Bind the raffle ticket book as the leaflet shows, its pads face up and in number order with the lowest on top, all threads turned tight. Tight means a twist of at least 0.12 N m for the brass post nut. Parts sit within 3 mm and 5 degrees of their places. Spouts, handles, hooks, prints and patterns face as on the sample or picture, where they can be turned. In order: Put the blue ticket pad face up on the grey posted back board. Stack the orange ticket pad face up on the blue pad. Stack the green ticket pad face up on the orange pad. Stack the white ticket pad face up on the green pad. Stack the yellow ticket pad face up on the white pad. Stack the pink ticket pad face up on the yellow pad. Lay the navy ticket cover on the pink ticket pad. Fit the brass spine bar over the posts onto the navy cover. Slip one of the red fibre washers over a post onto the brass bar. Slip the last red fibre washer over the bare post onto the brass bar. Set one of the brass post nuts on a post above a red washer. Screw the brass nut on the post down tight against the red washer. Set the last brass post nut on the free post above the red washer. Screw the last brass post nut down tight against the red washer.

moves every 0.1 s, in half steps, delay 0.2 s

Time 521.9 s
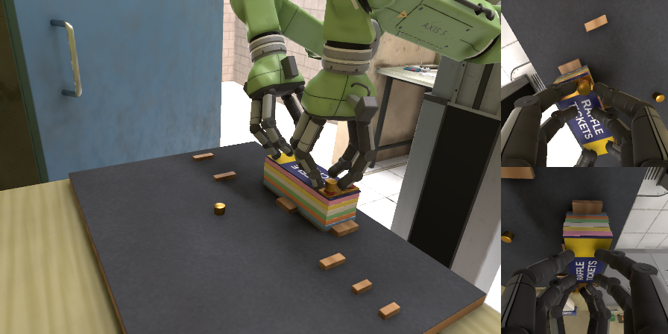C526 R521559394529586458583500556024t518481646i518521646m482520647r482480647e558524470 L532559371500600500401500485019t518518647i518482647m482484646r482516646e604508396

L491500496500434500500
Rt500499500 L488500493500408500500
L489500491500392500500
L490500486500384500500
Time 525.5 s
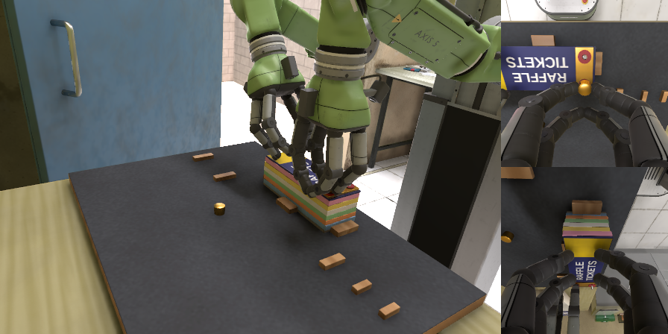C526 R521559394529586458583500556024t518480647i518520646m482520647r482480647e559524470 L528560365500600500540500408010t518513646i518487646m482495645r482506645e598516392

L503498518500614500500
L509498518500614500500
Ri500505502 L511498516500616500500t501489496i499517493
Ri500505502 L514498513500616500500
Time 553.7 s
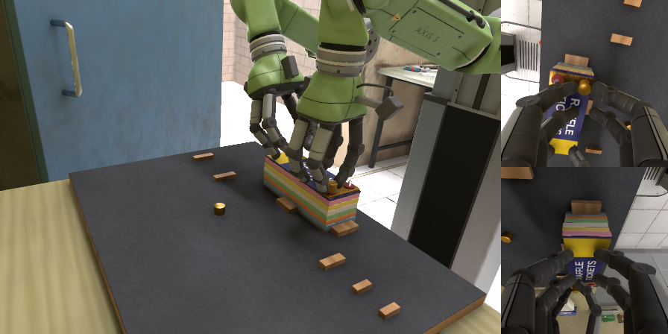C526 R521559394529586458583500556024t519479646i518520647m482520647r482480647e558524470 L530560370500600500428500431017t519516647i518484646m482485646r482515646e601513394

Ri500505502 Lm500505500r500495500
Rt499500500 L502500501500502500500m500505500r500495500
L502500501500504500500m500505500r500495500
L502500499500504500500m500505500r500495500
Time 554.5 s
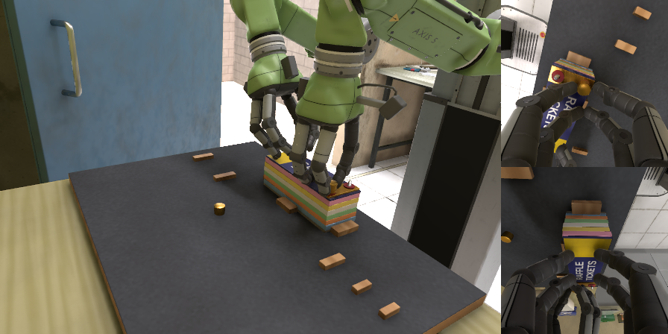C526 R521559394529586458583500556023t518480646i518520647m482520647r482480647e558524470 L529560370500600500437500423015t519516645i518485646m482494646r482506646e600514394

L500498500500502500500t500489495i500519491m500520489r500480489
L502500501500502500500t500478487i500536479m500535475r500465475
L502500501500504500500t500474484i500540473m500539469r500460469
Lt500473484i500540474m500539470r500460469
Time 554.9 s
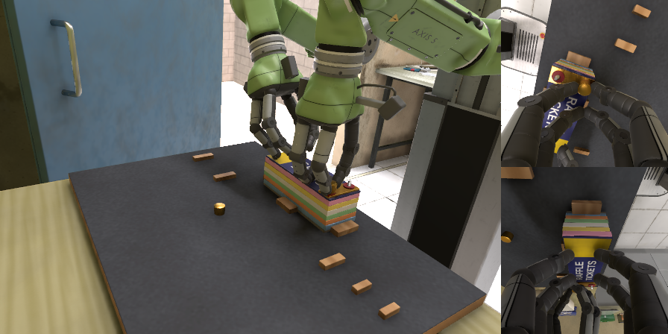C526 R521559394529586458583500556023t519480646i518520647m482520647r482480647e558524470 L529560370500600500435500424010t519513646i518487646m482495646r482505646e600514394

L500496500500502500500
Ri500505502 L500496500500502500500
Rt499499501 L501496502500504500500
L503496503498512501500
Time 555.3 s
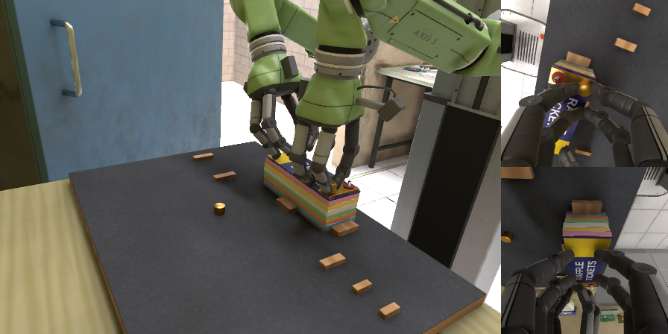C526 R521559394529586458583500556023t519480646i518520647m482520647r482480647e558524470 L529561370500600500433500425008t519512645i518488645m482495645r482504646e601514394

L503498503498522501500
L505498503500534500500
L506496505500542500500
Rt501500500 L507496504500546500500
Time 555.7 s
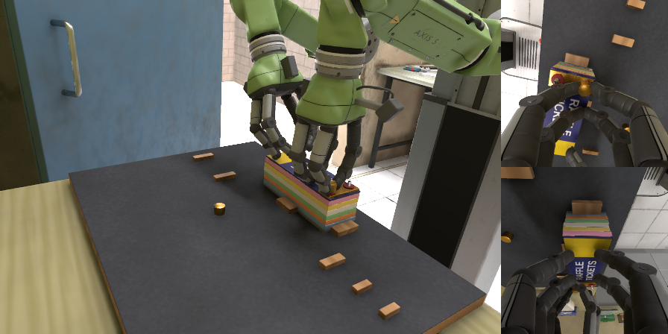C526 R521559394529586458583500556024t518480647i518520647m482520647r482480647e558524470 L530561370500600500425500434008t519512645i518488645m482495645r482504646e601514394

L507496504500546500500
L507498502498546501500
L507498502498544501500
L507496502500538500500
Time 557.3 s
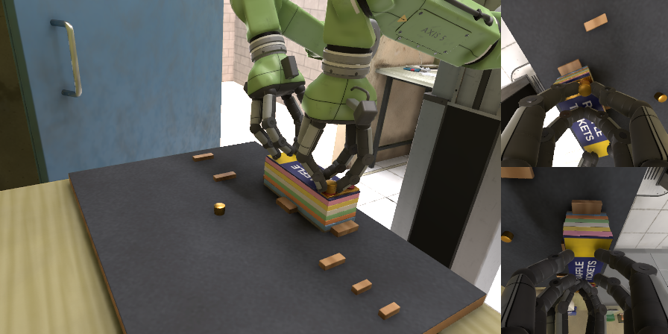C526 R521559394529586458583500556024t518480647i518520647m482520647r482480647e558524470 L532560371500600500401500488009t519513645i518488646m482495646r482505646e604511395

Lt500501499i500499499m500499499r500501499
Lt500503499i500497499m500497499r500503499
Lt500507501i500495500m500489500r500510500
Rt500499500 Li500494500r500511500
Lt499503502i500497501m500491501
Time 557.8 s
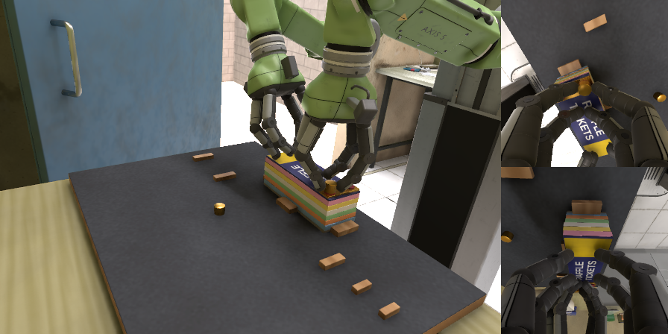C526 R521559394529586458583500556024t519480646i518520647m482520647r482480647e558524470 L532560371500600500401500488015t519516645i518484646m482492646r482508646e604511395

Lt499499501
Lr500503500
Rt499500500 Li500501500
Lm500499500
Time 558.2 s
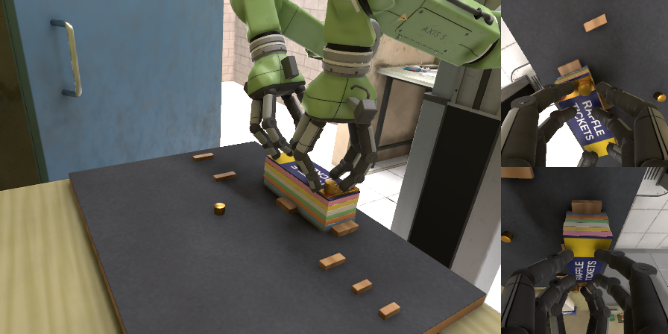C526 R521559394529586458583500556025t519479646i518520647m482520647r482480647e558524470 L532560371500600500401500488025t519521647i518480646m482482646r482518646e604511395

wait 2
R502504501
R502494501
R496474509i500504501
R490454522i500501500
R476460547503500503500i500497499
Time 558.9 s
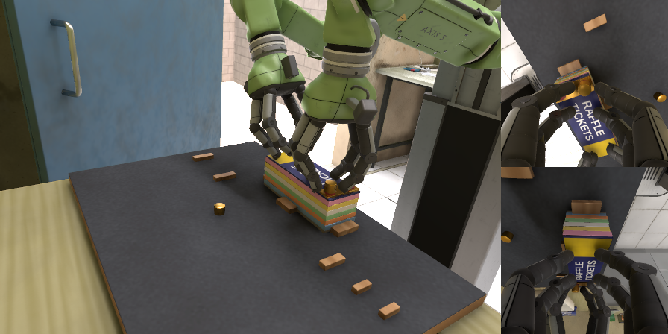C526 R521558394529586458583499556026t518479646i518522648m482520647r482480647e558524470 L532560371500600500401500488023t518520647i518480646m482481646r482520646e604511395

R460480572508500506500
R450494585510500507500i500497499
R447500588512500507500
R447502588512498505500
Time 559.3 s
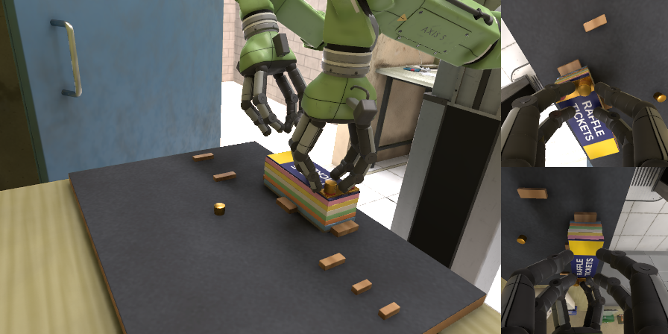C526 R516551403527588460583500556026t518479646i518522647m482520647r482480647e557521472 L532560371500600500401500488023t518520647i518480646m482481646r482520646e604511395

R445500589510498507500
R447500590510500507500
R447498590510500507500
R447498590512500507500
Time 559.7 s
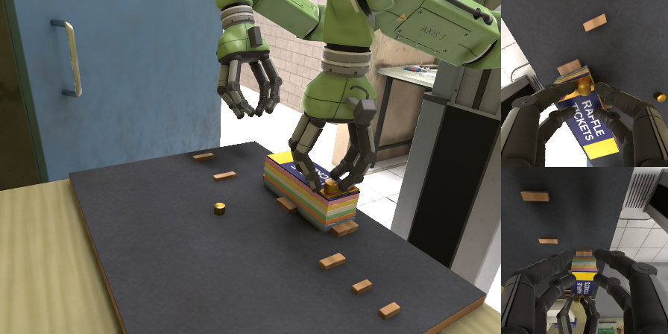C526 R504551422523591466583500556025t518479646i518521647m482520647r482480647e556517477 L532560371500600500401500488023t518520647i518480646m482481646r482520646e604511395

R447498588512500507500
R452500578510500507500
R461500567508500506500
R473500550507500504500
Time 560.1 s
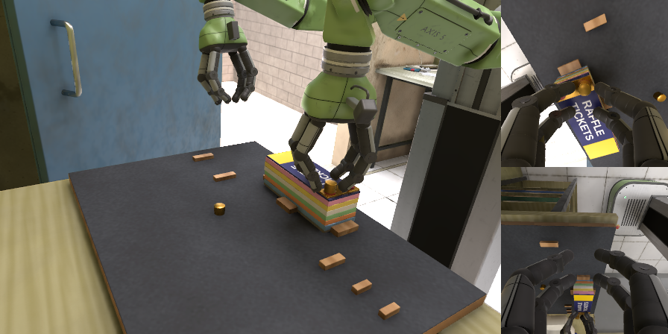C526 R492551442518595473583500556025t518479646i518521647m482520647r482480647e552511481 L532560371500600500401500488023t518520647i518480646m482481646r482520646e604511395

R482498532505500503500
R492498517503500503500
hold
hold
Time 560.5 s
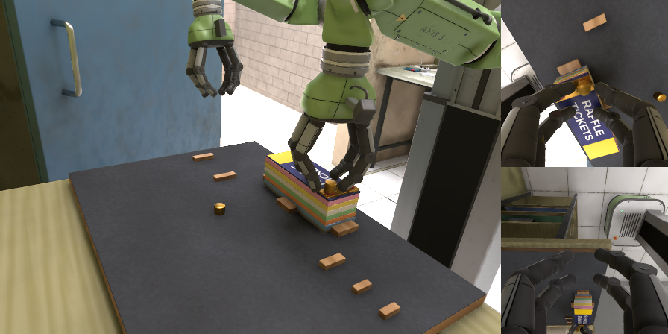C526 R485551453516596477583499556025t518479646i518521647m482520647r482480647e549509483 L532560371500600500401500488023t518520647i518480646m482481646r482520646e604511395

Re498488499
R502498499
hold
hold
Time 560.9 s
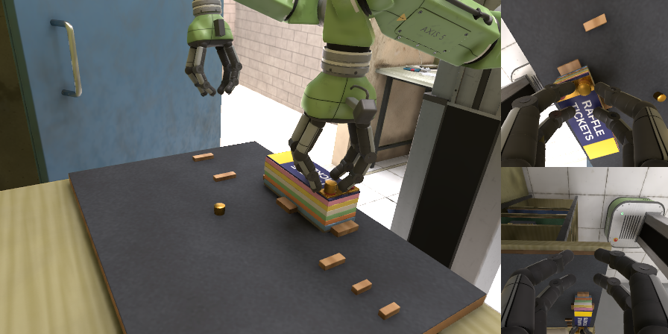C526 R485551454515596478583500556025t518479646i518521647m482520647r482480647e549508483 L532560371500600500401500488023t518520647i518480646m482481646r482520646e604511395

hold
hold
R503498503
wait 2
L502488501
L501478502500496500500
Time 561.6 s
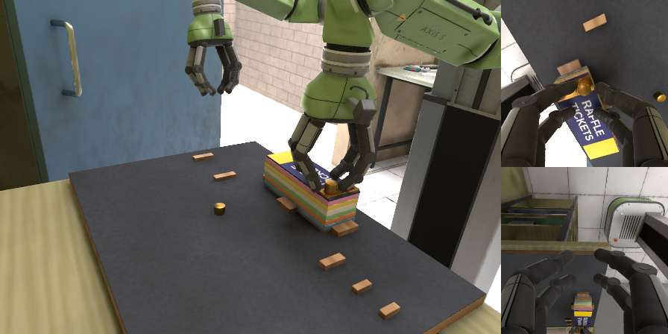C526 R485551454515596478583500556025t518479646i518521647m482520647r482480647e550508483 L532560371500600500401500488023t518520647i518480646m482481646r482520646e604511395

L492470502500482500500
L484470503500462500500
L474480503500442500500
R502500499 L466494506500426500500
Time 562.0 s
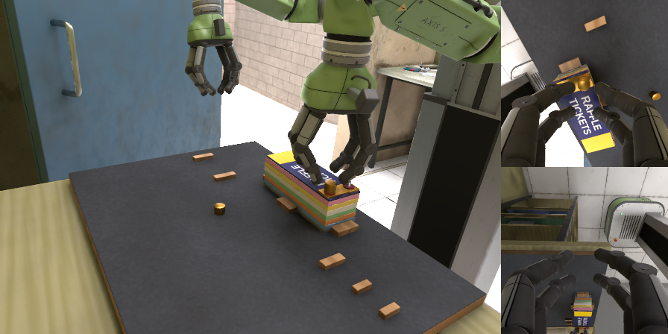C526 R485551454515596478583500556025t518479646i518521647m482520647r482480647e550508483 L531556371500600500402500482023t518520647i518480646m482481646r482520646e603509395

L462498505500420500500
L460498505500418500500
L462498505500418500500
L462498507501418502500
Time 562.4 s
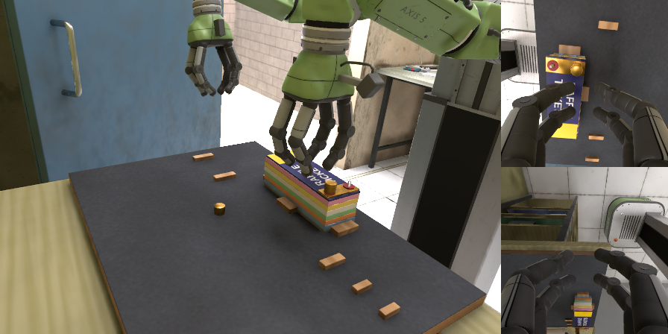C526 R485551454515596478583500556025t518479646i518521647m482520647r482480647e550508483 L524554372500600500423500437023t518520647i518480646m482481646r482520646e596509394

L462498507501420502500
L462498507501420502500
L462498507500418500500
L462498507500418500500
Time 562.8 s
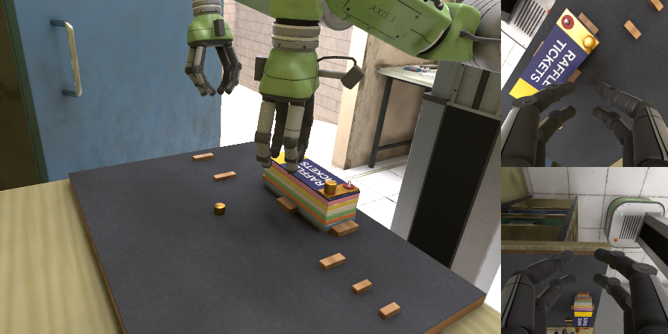C526 R485551454515596478583500556025t518479646i518521647m482520647r482480647e550508483 L515554374500600500473500404023t518520647i518480646m482481646r482520646e587510393

L462498505499418502500
L464500504499418502500
L468502505501418502500
L472504504501420502500
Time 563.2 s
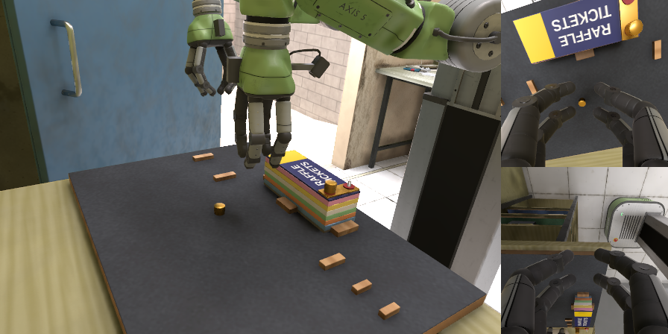C526 R485551454515596478583500556025t518479646i518521647m482520647r482480647e550508483 L506554375500600500533500406023t518520647i518480646m482481646r482520646e579511392

L476512503501430502500
L480522504500444500500
L484542503500466500500
L488556501
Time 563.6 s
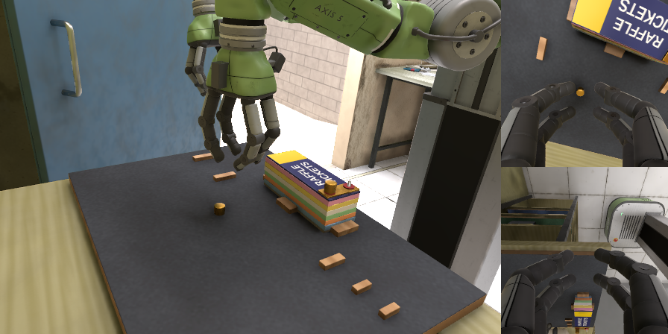C526 R485551454515596478583500556025t518479646i518521647m482520647r482480647e550508483 L499556376500600500579500439023t518520647i518480646m482481646r482520646e573510392

L494550502
L501532502
L504514501
hold
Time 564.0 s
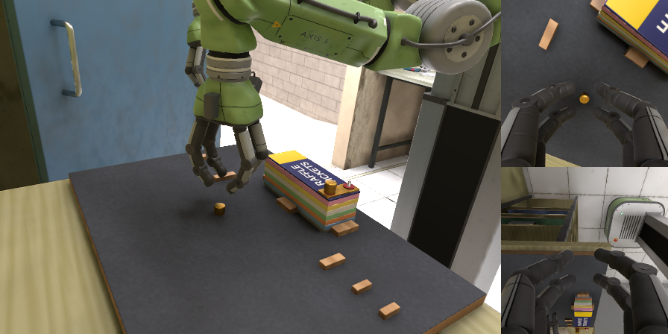C526 R485552454515596478583500556025t518479646i518521647m482520647r482480647e550508483 L495566377501600500588499452023t518520647i518480646m482481646r482520646e570512392

hold
hold
hold
hold
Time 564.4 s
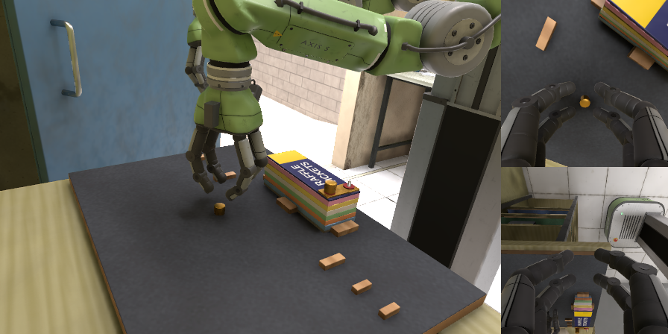C526 R485551454515596478583500556025t518479646i518521647m482520647r482480647e550508483 L496568377500600500588500452023t518520647i518480646m482481646r482520646e571513392

L504498499
L506498498
hold
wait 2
L502506499
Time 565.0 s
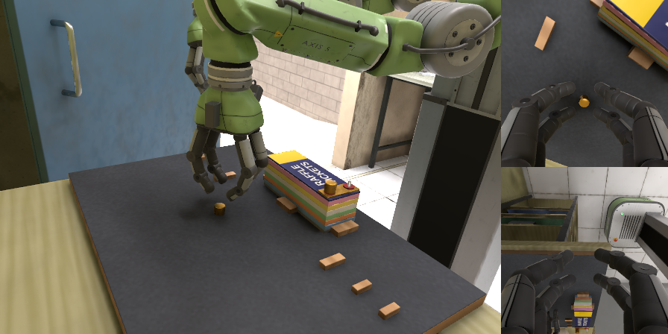C526 R485551454515596478583500556025t518479646i518521647m482520647r482480647e550508483 L496568377500600500588500452023t518520647i518480646m482481646r482520646e571513392

L504514499
L504520499
L504524499
L502522501
L502516499
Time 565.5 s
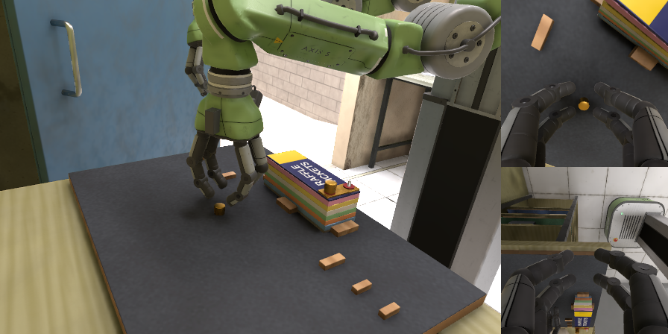C526 R485552454515596478583500556025t518479646i518521647m482520647r482480647e550508483 L496571377500600500588500452023t518520647i518480646m482481646r482520646e571513392

L504508499501500502500
L504502499
hold
Lt500496499i500502500m500502500r500498500
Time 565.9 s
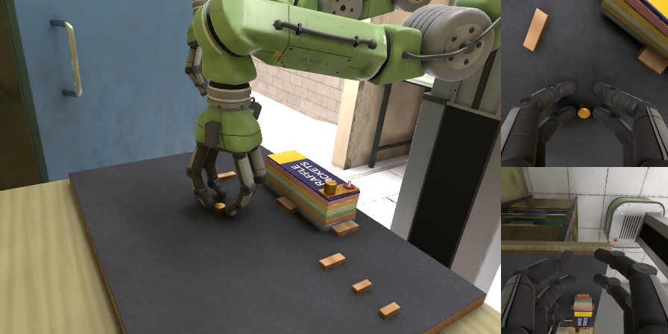C526 R485551454515596478583500556025t518479646i518521647m482520647r482480647e550508483 L496575377500600500588500452023t518520647i518480646m482481646r482520646e572514392

Lt500494499i500504500m500505500r500496500
Lt500495500i500504500
Lt500496500i500504500m500505500r500496500
Lt500496500i500504500m500505500r500496500
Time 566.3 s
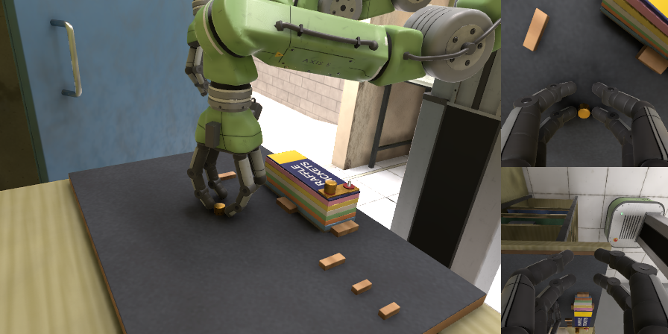C526 R485551454515596478583500556025t518479646i518521647m482520647r482480647e550508483 L496575377500600500588500452017t518515646i518483646m482483647r482518646e572514392

Lt500495500i500504500m500505500r500496500
Lt500496500i500504500m500500499r500501500
Lt500496500i500504500m500499499r500501500
Lt500496500i500504500
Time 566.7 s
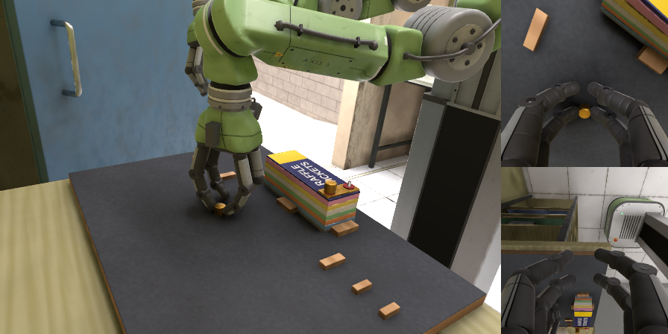C526 R485551454515596478583500556025t518479646i518521647m482520647r482480647e550508483 L496575377500600500588500452007t518510646i518487646m482486647r482516647e572514392

Lt500496500i500505500
Lt500496500i500505500
Li500505500
Lt500498499i500504498m500503499r500495498
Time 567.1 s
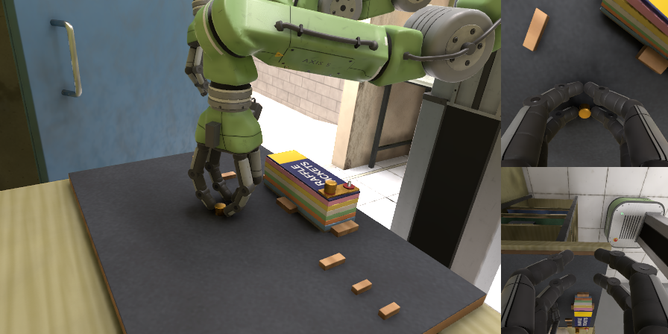C526 R485551454515596478583500556025t518479646i518521647m482520647r482480647e550508483 L496575377500600500588500452000t518506646i518491647m482485646r482517647e572514392

Lt500496498i500506497m500506498r500493498
Lr500493498
hold
Lm500505499
hold
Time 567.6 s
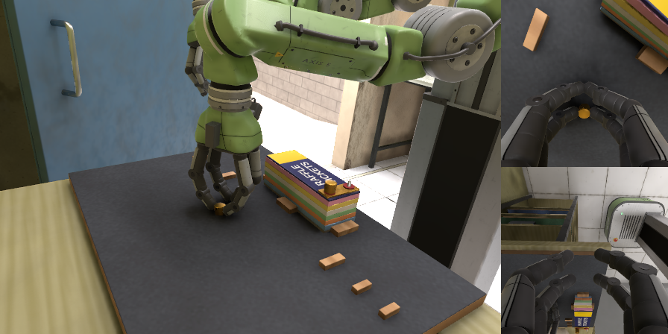C526 R485551454515596478583500556025t518479646i518521647m482520647r482480647e550508483 L496575377500600500588500452000t518505647i518493646m482486646r482514646e572514392

L504488501
R504498499 L504474501
R510498491 L502454499t500497498i500504498
R517498479498500499500 L504434499
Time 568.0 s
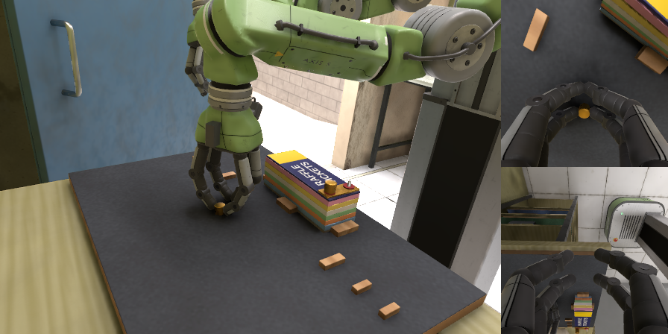C526 R485552454515596478583500556025t518479646i518521647m482520647r482480647e550508483 L496574377500600500588500452000t518505647i518493646m482486647r482514646e572514392

R530498458495500497500 L512422499
R542498438493500496500 L525422499500494500500t500497499
R552500422492500494500 L539444497499468498500
R560500412490500493500 L553472495499438498500
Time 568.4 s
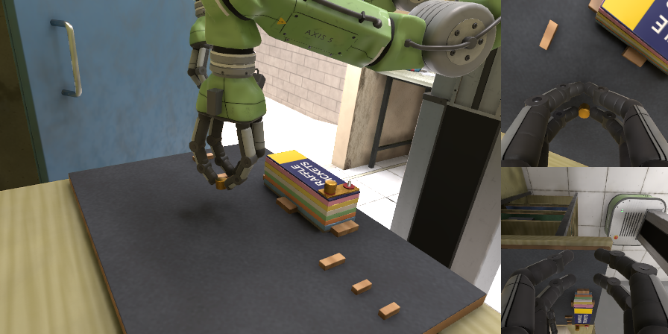C526 R488551449516596476583500556025t518479646i518521647m482520647r482480647e551509482 L497561377499600500588501452000t518505646i518493646m482486647r482514646e572512392

R563500407490500493500 L567492495502422499500
R561500407490500493500 L576498495502418499500
R561498407488500493500 L580500496501418498500
R561498407488500493500 L582500495499418498500
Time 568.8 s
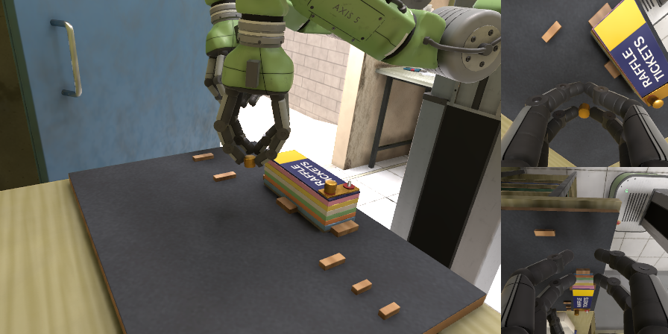C526 R500552431520593470583500556025t518479646i518521647m482520647r482480647e555514479 L507554376499600500599501488000t518505646i518493646m482486647r482514646e579515392

R561500407488500493500 L582502495499418498500
R559500410487500491500 L580502496501418498500i500504498
R554504420488500493500 L572502496501424498500t500498498
R543510433490500495500 L559504495499432498500
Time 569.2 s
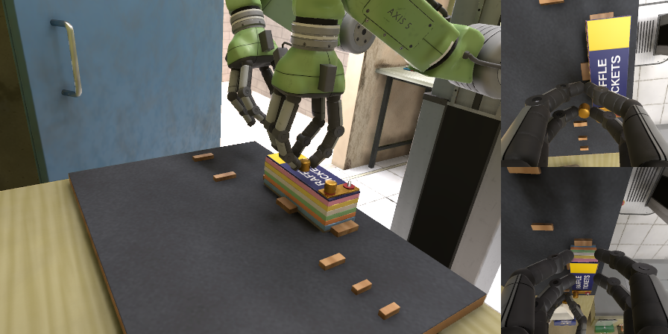C526 R512552410525590463583500556025t518479646i518521647m482520647r482480647e557520474 L524554375499600500589501547000t518505646i518493646m482486647r482514646e593520394

R527514457 L539510499499458498500
R513518480 L521514500t500498499i500503499
R503518495 L511510501
R500516500 L504502501500500500500
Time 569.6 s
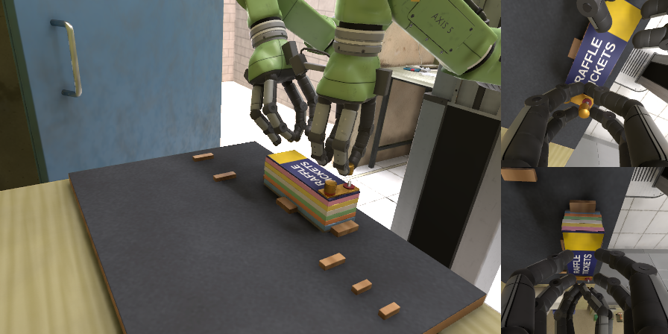C526 R521554396529586459583500556025t518479646i518521647m482520647r482480647e558523471 L536555374499600500558501581000t518506646i518493646m482486647r482514646e604520396

R501512502
R502512501
R502512501 Lt500497499
R501512502
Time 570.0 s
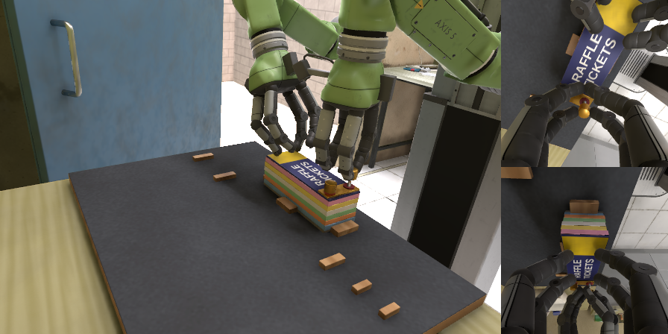C526 R522558395529586458583500556025t518479646i518521647m482520647r482480647e559524471 L537556374500600500557500582000t518506646i518493646m482486647r482514646e605521396

hold
hold
Rt501501500i500500501
hold
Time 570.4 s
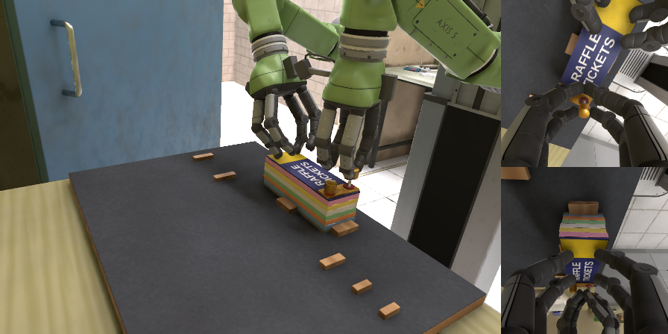C526 R522559395529586458583500556024t518479646i518520646m482520647r482480647e559525471 L537556374500600500558500582000t518506646i518493646m482486647r482514646e605521396

R501510502t501501501
L501500502
Ri500499501 L501502502
Ri500499501 L498504501
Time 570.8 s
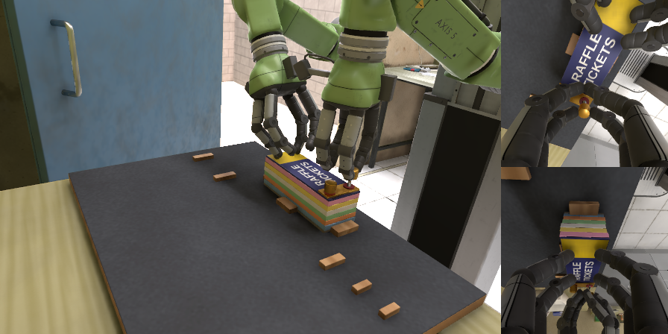C526 R522559395529586458583500556024t518480646i518521646m482520647r482480647e559525471 L537556374500600500558500582000t518506646i518493646m482486647r482514646e605521396

L498506501
Rt500499500 L500508500
L502510501
L500508500
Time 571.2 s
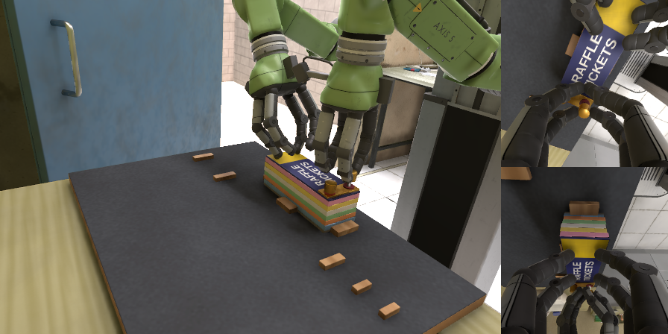C526 R522559395528586458583500556024t518481647i518521646m482520647r482480647e559525471 L537557374500600500558500582000t518506646i518493646m482486647r482514646e605522396

Ri500499501 L500506500
Le501488502
Rt501500500
hold
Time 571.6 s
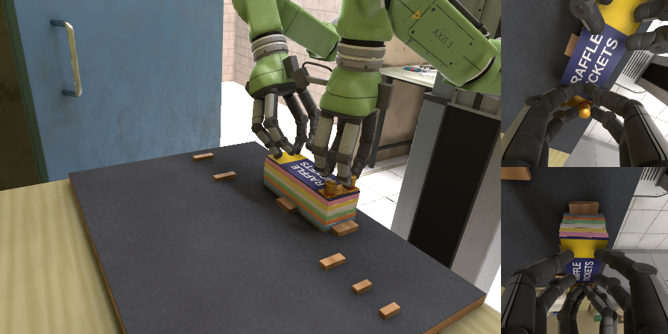C526 R522559395529586458583500556024t518480647i518520646m482520647r482480647e559525471 L537559374500600500558500582000t518506646i518493646m482486646r482515646e605524396

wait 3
L500502500
hold
hold
L501500502500510500500
L502500506500524500500
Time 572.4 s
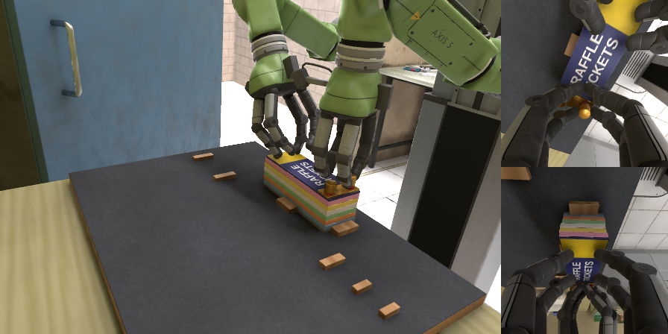C526 R522559395529586458583500556024t519480647i518520646m482520647r482480647e559525471 L537559374500600500557500582000t518506646i518493646m482486646r482515646e605523396

L504500507500536500500
L506500507500548500500
L509500508500568500500
L510500507500586500500
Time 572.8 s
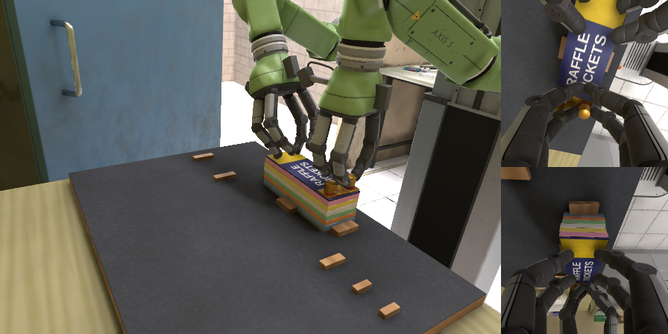C526 R522559395529586458583500556024t519480647i518520646m482520647r482480647e559525471 L537559375500600500573500569000t518506646i518493646m482486646r482514646e606523397

L514500506500592500500
Ri500500502 L516500504500594500500
Rt500501500 L515500500500594500500
L514500498500594500500
